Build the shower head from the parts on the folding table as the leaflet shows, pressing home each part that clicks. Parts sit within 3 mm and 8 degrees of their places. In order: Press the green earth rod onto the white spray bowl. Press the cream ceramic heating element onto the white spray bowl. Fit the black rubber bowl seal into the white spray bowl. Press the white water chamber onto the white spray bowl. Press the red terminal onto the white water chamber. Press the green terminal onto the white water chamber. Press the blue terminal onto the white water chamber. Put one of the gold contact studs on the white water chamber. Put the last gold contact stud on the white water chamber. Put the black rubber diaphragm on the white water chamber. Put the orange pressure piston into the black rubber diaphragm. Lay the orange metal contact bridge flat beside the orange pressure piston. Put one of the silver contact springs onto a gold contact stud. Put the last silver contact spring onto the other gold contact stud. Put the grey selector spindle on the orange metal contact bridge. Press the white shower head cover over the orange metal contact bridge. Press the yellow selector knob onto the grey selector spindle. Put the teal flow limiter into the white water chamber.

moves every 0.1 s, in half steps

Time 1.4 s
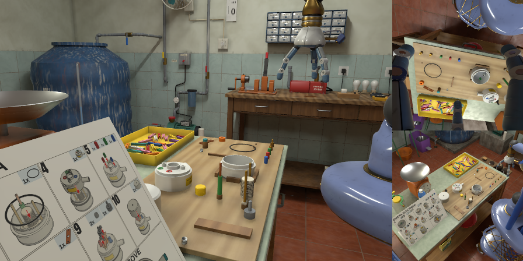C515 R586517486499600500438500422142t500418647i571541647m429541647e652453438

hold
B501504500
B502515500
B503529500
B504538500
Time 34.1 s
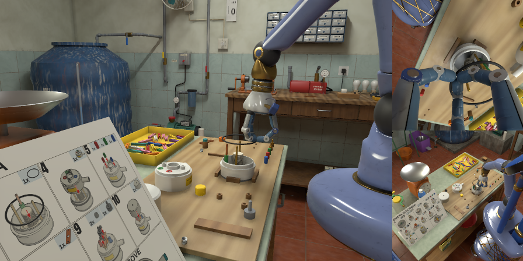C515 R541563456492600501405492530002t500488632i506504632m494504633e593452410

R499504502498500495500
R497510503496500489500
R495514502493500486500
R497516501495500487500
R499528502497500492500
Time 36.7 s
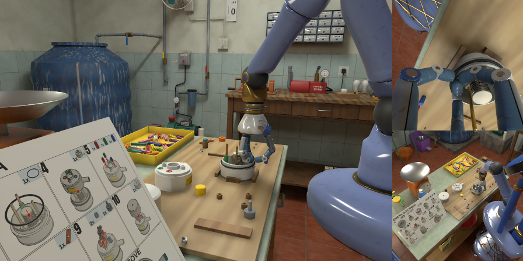C515 R541580456502600497405503530010t500485632i511506632m490506632e573461410

hold
Rt500499500
Rm499501500
hold
hold
R500480500t500495500i504503500m496503500
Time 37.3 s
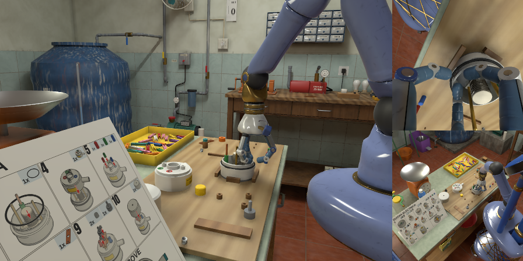C515 R541580456502600497405503530022t500481633i516509633m484510633e573461410

R500458500t500489500i509505500m491505500
R500436500t500486502i513508503m487508503
R496424500500498500500t500487507i516509510m484509510
R477424496500490500500t500484513i514508512m486508512
R458432492500482500500t500482511i516509510m484509510e518494490
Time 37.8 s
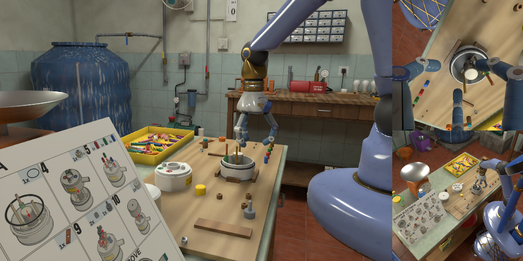C515 R538562455501600497403502526068t500459643i536521643m464521644e584455409

R438450487500476500500t500480506i516509505m484509505e486506487
R424468483500470500500t500481502i516509502m484509502
R416488482500470500500t500482499i516509500m484509500
R412498480501470503500t500483499i516509500m484509500
R414508481501470503500t500483500i516509500m484509500
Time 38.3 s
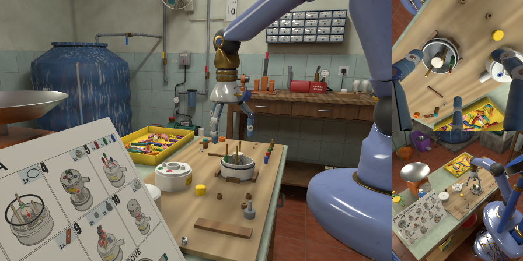C515 R518557450502600498400502500126t500429647i561535647m439535647e576459406

R416514482501472503500t500485500i513507500m487507500
R413520483501472503500
R416524482501472503500
R419528481500472504500t500501500e446544498
R420532482500472504500t500501500
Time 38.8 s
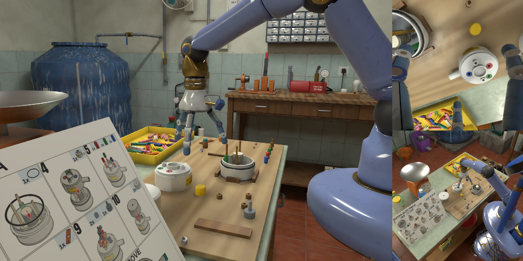C515 R496563445501600499403501475142t500418647i572541647m428541647e561470405

R424536483501470503500
R430538486501472503500
R448538490501478503500
R468532494501486503500
R486520498
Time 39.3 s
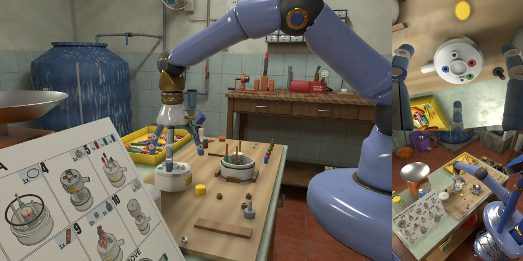C515 R483572442501600500410501457142t500418647i572541647m428541647e550481406

hold
R500500500
hold
R500502500t500503500i497499500m503499500
R500514500t500508500i492496500m508496500
R502530501t500512500i490495500m510494500
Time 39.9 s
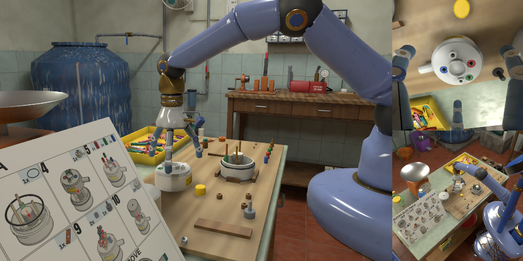C515 R483573442500600500410500457140t500422647i568539647m432539648e550481407

R501540503t500510500i491495499m508495499
R500542500t500508499i491495499m508495499
R500536500t500506499i491495499m509495499
R500526500t500505500i490494500m510495500
R500512500t500506500i489494500m510494500
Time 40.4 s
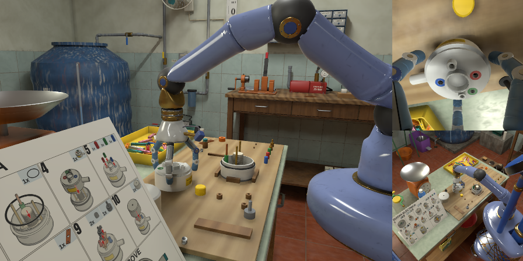C515 R483583442501600500410500457108t500436646i552531646m447530647e547485407

Rt500507500i489493500m511494500
Rt500508500i501500500m499501500
Rt500504501i490495500m510495500
Rt500520500i469483495m531483495
Rt500534495i452472484m548472484
Rt500540493i449471480m551471480
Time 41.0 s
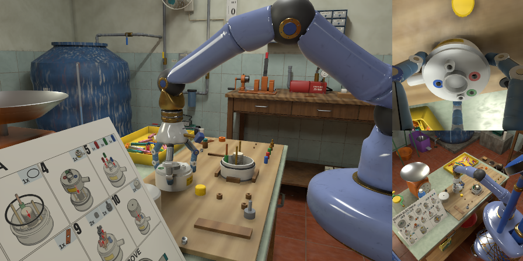C515 R483583442501600500410500457099t500440647i549527646m451528646e547485407

Rm551472481
Ri450473481
hold
R500496500m550471481
R502474501e507490494
R507446503e517476492
R521420507e533458495
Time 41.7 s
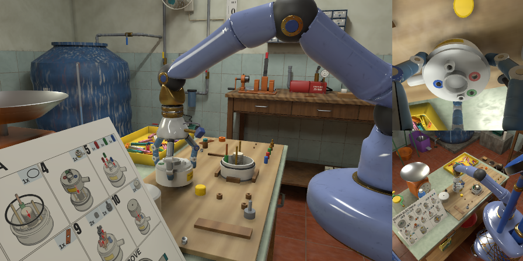C515 R483578442500600500410500457098t500441647i548528646m451528646e548483406

R538410513e545446498
R557416519e555442501
R572426526
R584440529
R591452532499498497500
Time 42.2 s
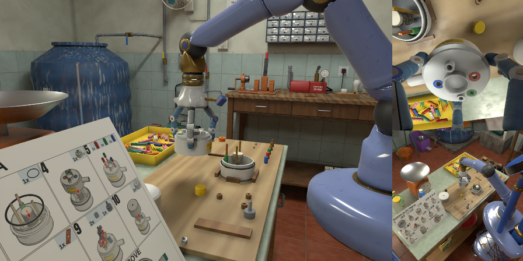C515 R498558448499600500410500457098t500441647i548528646m451528646e563468407

R597464533
R601472534
R601484534
R599494534e561470510
R576508526
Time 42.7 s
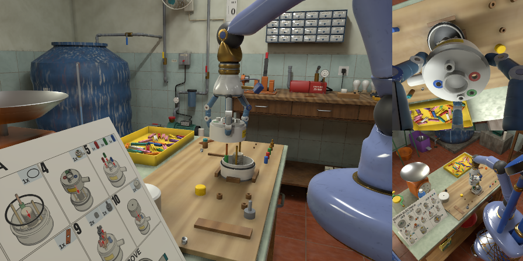C515 R523552457500600500410500456098t500441647i548528646m451528646e582456411

R548518515501498498500
R523516508
R509506504
R502500501
hold
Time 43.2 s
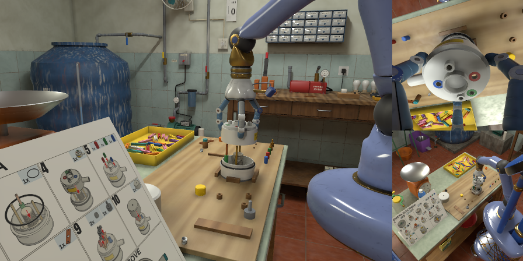C515 R530555460500600500411501455098t500441647i548528646m451528646e585455412

R498502499
R500510500
R500522500
R500534500
R500542500i449473480m550470481
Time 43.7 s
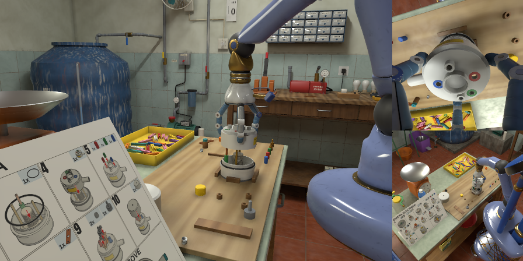C515 R530559460501600500411501455098t500441647i548528646m451528646e582456412

R502542501
R500538500500500500500
R500532500
R500526500
R500524500
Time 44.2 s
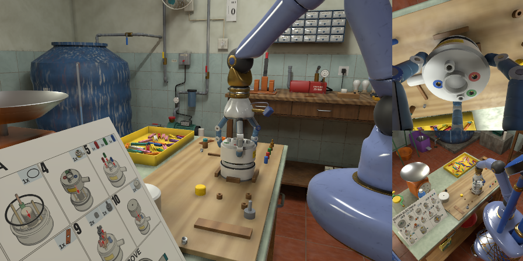C515 R530569460501600500411501455098t500441647i548528646m450528646e576459413

R502520501
R502512501
hold
hold
R500508500
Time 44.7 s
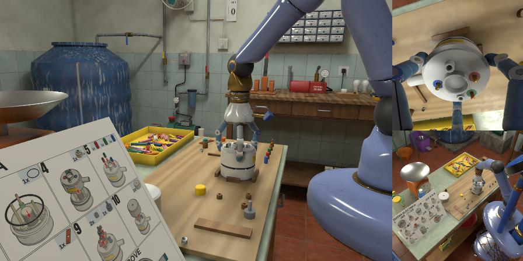C515 R530572460501600500411501455098t500441647i548528646m450528646e575460413

R500516500
R500522500
R500526500i451471480m551472481
R500526500
R500524500
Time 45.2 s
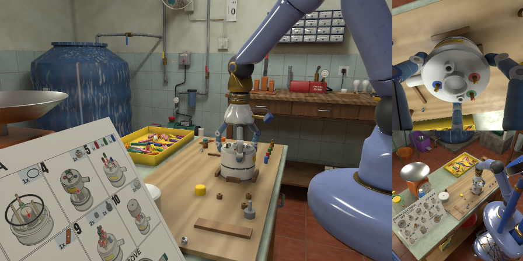C515 R530573460500600501410501455098t500440646i548527646m451528646e574460413

R500514500
R500504500e494504495
R500498500
R500492500
R502490501
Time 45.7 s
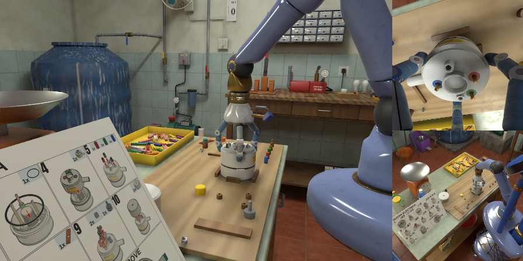C515 R530572460501600500410501455098t500440646i548527646m451528646e574460412

hold
hold
hold
R500500500
R500504500
hold
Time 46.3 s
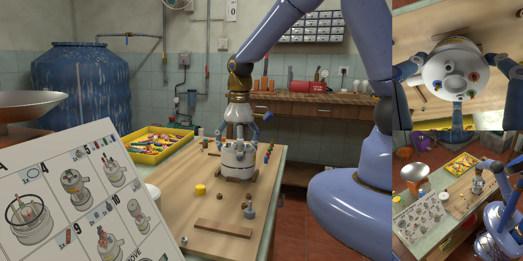C515 R530572460501600500411501455098t500440646i548527646m451528646e574460412

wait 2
Rt500538494i454475484m546473484
Rt500530498i463480492m537479493
Rt500508503i480490502m520489502
Rt500490503i508505504m494504504
R500500500t500480500i518511501m483510501
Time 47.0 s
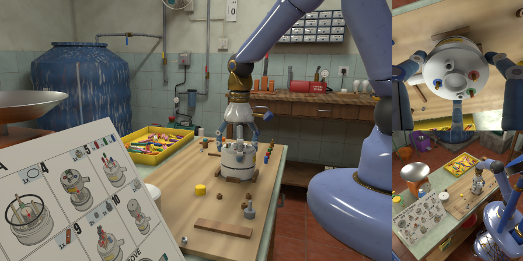C515 R530572460500600500411501455107t500435649i551529650m448529650e574460412

Rt500482498i518511498
Rt500489498i516510497m485509497
Rt500498499
Rt500499500i504503499
Rt500498499
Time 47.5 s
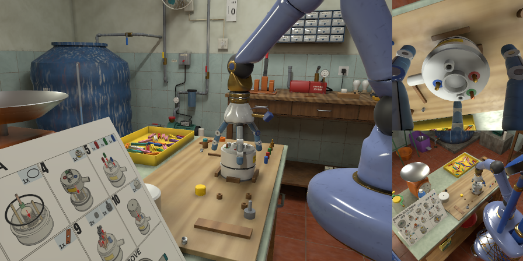C515 R530572460501600500411501455142t500419647i571541647m430540647e574460412

R500492500t500508500i496498500m503499500
R500472500t500513500i492495500m508496500
R503450503t500512500i491494499m509495499
R510434511500498500500t500507499i492495499m508495499
R523438526500494500500t500505499i491495499m508495499
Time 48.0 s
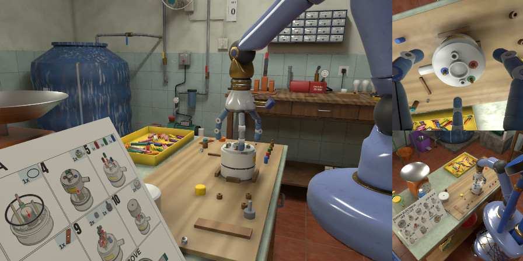C515 R531561461500600501411501454120t500434647i559534647m441534647e580457412

R541466549498488499500t500504500i490494500m510494500
R555496567498486499500t500505500i490494500m510494500
R561514574500486500500t500506500i489494500m510494500
R561524569500486500500t500507500i490494500m510494500e489508530
R560532567500486500500t500507500i490494500m510494500e479512532
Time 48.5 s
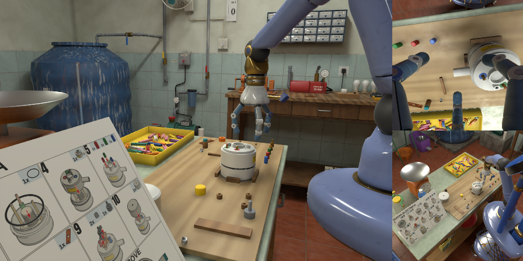C515 R546562478500600500417500444090t500443646i544525647m456525647e583456419

R557538568500488500500t500508500i490494500m510494500
R555540567500488500500t500508500i490494500m510494500
R554546564502488501500t500508500i490494500m511494500
R552550561503488499500t500510500i489494500m511494500
R545552551503488499500t500512500i495498500m505498500
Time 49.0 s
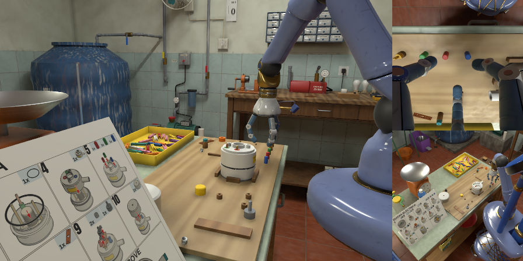C515 R559574495500600500424500435058t500456647i529517647m471517647e577461432

R530548536500492500500t500512500i495498500m505498500
R516536518500496500500t500512500
R506518507t500506499i490494497m511494497
R502506501t500501500i499499500m501499500
Rt500502499i498498499m502498499
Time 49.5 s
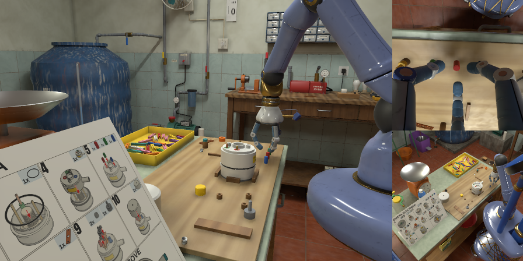C515 R563581499500600500426500432040t500468646i523513646m478513646e575465439

Rt500502500i504502501m496502501
R500502500t500503501i498498501m503498501
R502514501t500508501i492496501m508495501
R503524503t500511500i490494500m510494500
R504524502t500513500i489494500m511494500e487514509
R502518501t500512500i495497500m505497500
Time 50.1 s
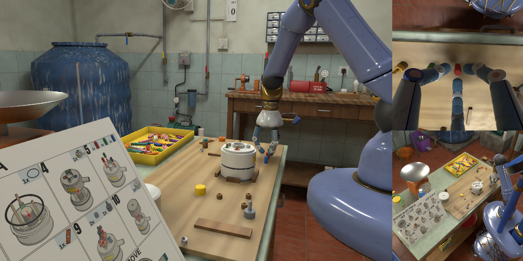C515 R563585500501600500426500433020t500480647i515509647m485508647e573467441

Rt500505500i495497500m505497500
Ri498499499m502499499
Rt500504498i493496497m507496497
Rt500509496i488493494m512493494
Rt500511495i486492492m515492492
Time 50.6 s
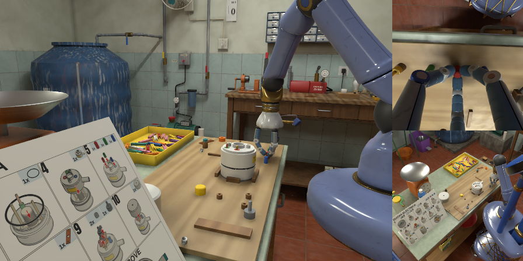C515 R563586500500600500426500433009t500487646i511506646m490506647e573467441

hold
hold
R500484500
R497468497
R488454483
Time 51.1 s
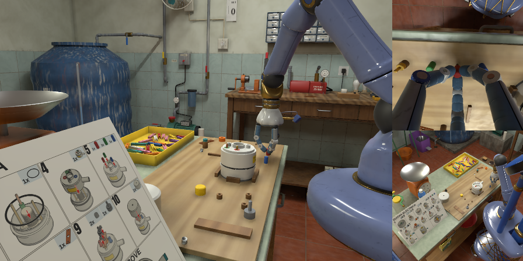C515 R563582499500600500426500433008t500487646i510506646m490505646e574466440

R474448466
R461444450
R452446437501500498500
R445448431
R443452428e521480444
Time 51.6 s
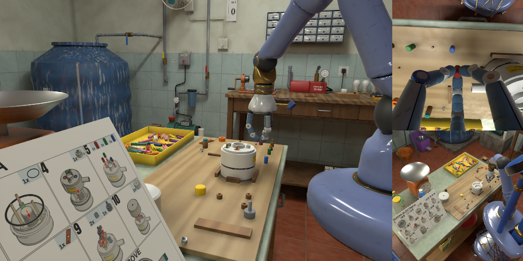C515 R551568484501600501426501433008t500487646i510506646m490505646e580458426

R441454427
R442460425500500500500
R442462425501500498500
R442464425
R441470423
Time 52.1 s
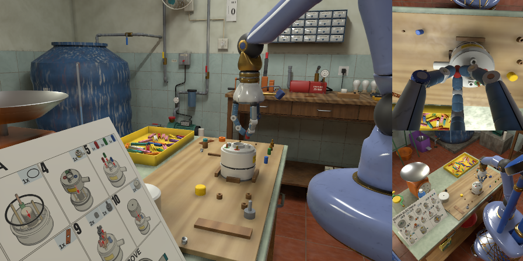C515 R536557464502600502426503433008t500487646i510506646m490505646e586455415

R443480428
R457502445
R474518466500500500500
R490518484
hold
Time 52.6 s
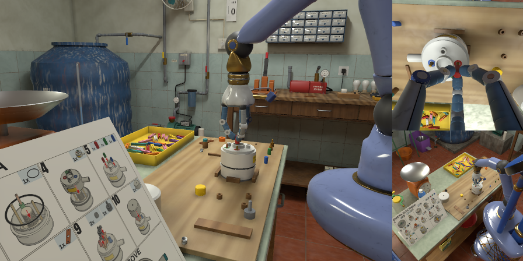C515 R528559453502600502426503433008t500487646i510506646m490505646e585455411

hold
hold
R499502502e494502495
R500508500
R498512499499498502500
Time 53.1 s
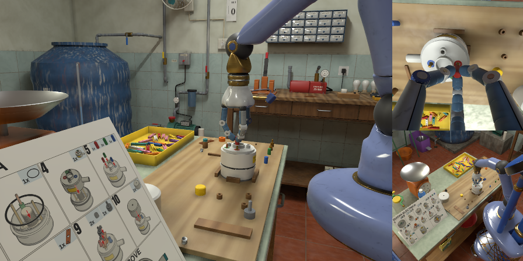C515 R528560453502600502426502433008t500487646i510506646m490505646e584455411

R500514500
R502516501
R500516500
R500510500
hold
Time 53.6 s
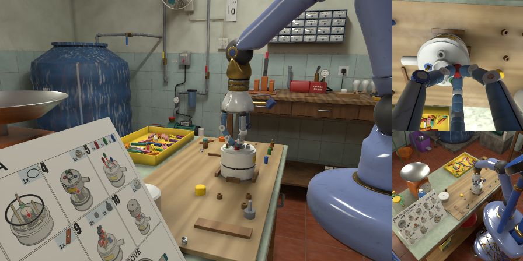C515 R528563453501600501427502432008t500487646i510506646m490505646e582456411

hold
hold
R500508500t500513493i483491489m517490488
R500516500i482490488m518489487
R500522500t500514492i481490488m519489487
R500524500
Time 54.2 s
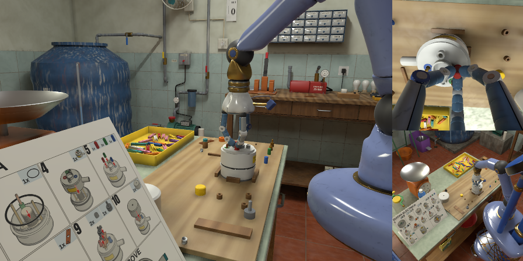C515 R528564453501600502426502432007t500488645i510506646m491505646e581456411

R500524500i481489488
hold
R500514500
R500504500
R500496500
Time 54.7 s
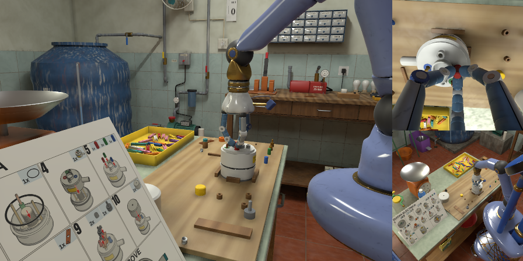C515 R528564453501600502427502432007t500487645i510505646m491505646e582456411

R500492500
R500492500t500515492
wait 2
R500496500i482490488
Rt500512494i486492491m515492491
R500498500t500504498i495497497m505497497
R500500500t500499500i501500500m499500500
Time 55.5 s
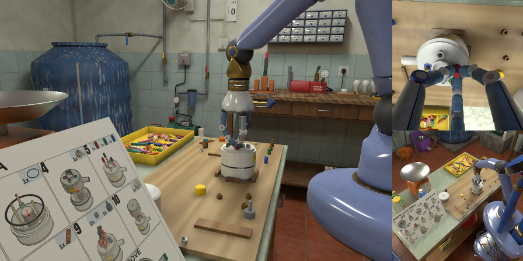C515 R528563453501600501427502432008t500487646i510505646m490505646e582456411

Rt500499500i501501500m499501500
R502500501t500498500i501501500m499501500
Ri501501499m499501499
Rt500494500i505503500m494504500
R500500500t500499500i503502500m496502500
